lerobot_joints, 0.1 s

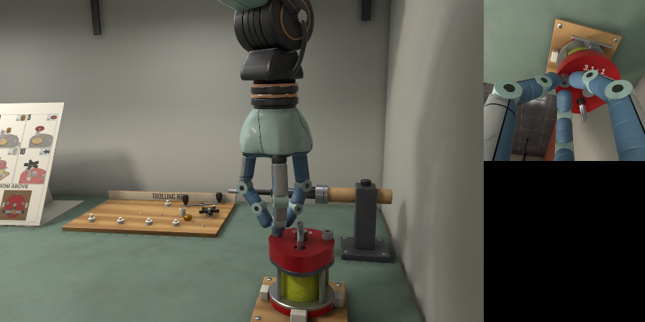R joints 20 24 104 4 43 67, 439 -168 125, 0 -1 -100, 0 -100 1, 13, tips 0 -14 147, 13 7 147, -13 7 146. Torso joints 248. Base. Camera -31 -373 309, 86 47 -20, 47 -88 -3
{"j1.pos": 20.2, "j2.pos": 24.5, "j3.pos": 104.0, "j4.pos": 4.3, "j5.pos": 42.6, "j6.pos": 67.0, "grip.pos": 9, "thumb_x.pos": 0.0, "thumb_y.pos": -14.1, "thumb_z.pos": 146.5, "index_x.pos": 12.9, "index_y.pos": 7.3, "index_z.pos": 146.6, "middle_x.pos": -12.7, "middle_y.pos": 7.4, "middle_z.pos": 146.4, "t1.pos": 247.5, "forward.pos": 0.0, "left.pos": 0.0, "turn_left.pos": 0.0}

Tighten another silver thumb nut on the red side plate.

{"j1.pos": 20.2, "j2.pos": 24.6, "j3.pos": 104.1, "j4.pos": 4.6, "j5.pos": 42.4, "j6.pos": 38.9, "grip.pos": 9, "thumb_x.pos": 0.0, "thumb_y.pos": -14.2, "thumb_z.pos": 146.5, "index_x.pos": 12.7, "index_y.pos": 7.2, "index_z.pos": 146.6, "middle_x.pos": -12.5, "middle_y.pos": 7.3, "middle_z.pos": 146.2, "t1.pos": 247.5, "forward.pos": 0.0, "left.pos": 0.0, "turn_left.pos": 0.0}
